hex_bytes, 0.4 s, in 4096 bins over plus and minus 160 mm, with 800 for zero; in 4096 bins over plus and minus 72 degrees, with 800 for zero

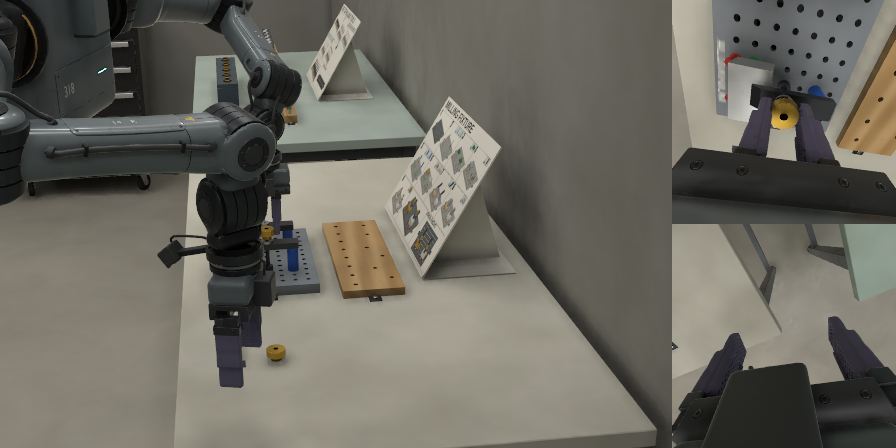R -132 594 1098, 0 100 0, -14 0 -99, 94. L -149 680 1780, 0 100 0, 99 0 14, 29. Base. Camera 793, -1 35 93, 100 2 0

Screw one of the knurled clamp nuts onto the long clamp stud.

8008008008008008000007F780C7FC7FF7FBD85FFF800800800
